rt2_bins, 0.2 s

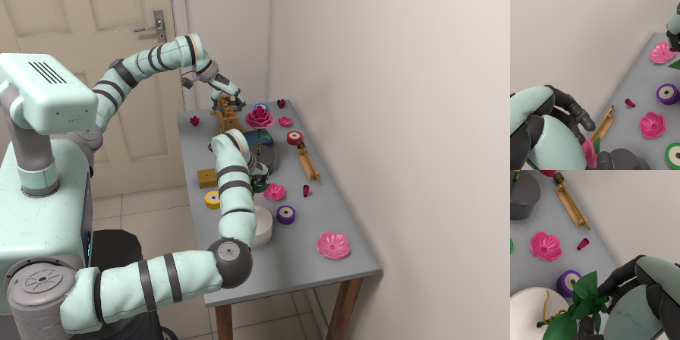R 507 113 986, -12 -1 -99, 94 33 -12, 7, tips 15 24 90, 15 51 92, 5 37 57. L 479 313 1108, -1 0 -100, -97 26 1, 16, tips 14 -20 90, 14 -59 91, 5 -37 62. Base. Camera 329 -649 1754, 17 73 -67, 97 -22 1

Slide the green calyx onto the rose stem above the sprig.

0 128 128 122 128 128 128 236 127 127 129 128 130 129 128 128 128 128 128 128 128 128 128 205 128 128 128 128 128 128 128 128 128 128 128 128
